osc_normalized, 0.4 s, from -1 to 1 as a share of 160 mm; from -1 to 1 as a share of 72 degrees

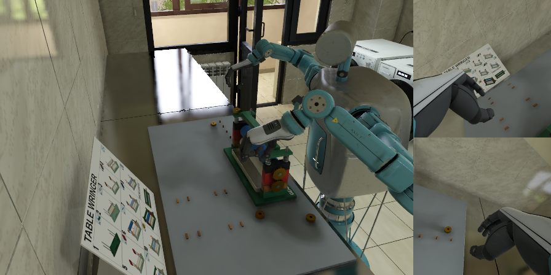R 447 -375 184, 18 21 -96, 97 -21 14, 36, tips 15 22 125, 21 72 125, 4 72 125. L 451 367 251, 17 -21 -96, -97 -20 -13, 22, tips 15 -21 124, 15 -72 125, 6 -44 74. Base. Camera 560 1052 713, 2 -87 -50, -100 -1 -2

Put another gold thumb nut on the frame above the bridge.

[0.000, 0.000, 0.000, 0.000, 0.000, 0.000, 0.26, 0.000, 0.000, 0.000, 0.000, 0.000, 0.000, 0.000, 0.000, 0.000, -0.001, 0.003, 0.000, 0.000, 0.000, 0.000, 0.55, 0.000, 0.000, 0.000, 0.000, 0.000, 0.000, 0.000, 0.000, 0.000, -0.051, -0.004, 0.024]
